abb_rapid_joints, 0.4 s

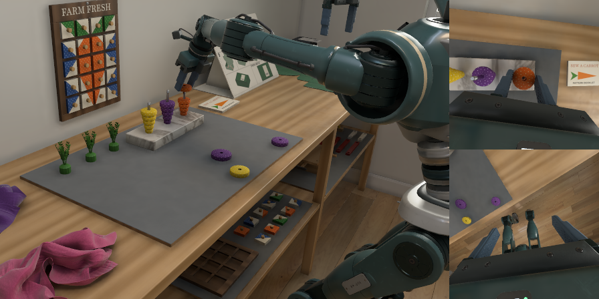R joints 129 35 -99 101 -56 97 -115, 396 -130 1143, 0 0 -100, 0 -100 0, 110. L joints 95 16 -105 48 -94 64 43, 708 178 941, 42 6 -91, 15 -99 0, 45. Torso joints 361. Base. Camera -383 1031 1366, 66 -63 -42, -67 -74 6
T_ROB_R: MoveAbsJ [129.3,35.3,-99.5,101.0,-56.2,97.5,-114.7], vmax, fine, tool0;
T_ROB_R: g_MoveTo 110.0;
T_ROB_L: MoveAbsJ [95.4,16.3,-105.3,47.6,-93.5,64.1,43.1], vmax, fine, tool0;
T_ROB_L: g_MoveTo 44.8;
Set_torso [361.0];
Set_base [0.0,0.0,0.0];

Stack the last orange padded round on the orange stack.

T_ROB_L: MoveAbsJ [93.4,16.2,-105.9,47.6,-94.5,62.0,44.0], vmax, fine, tool0;
T_ROB_L: g_MoveTo 34.9;
Set_base [-0.1,-0.1,0.0];
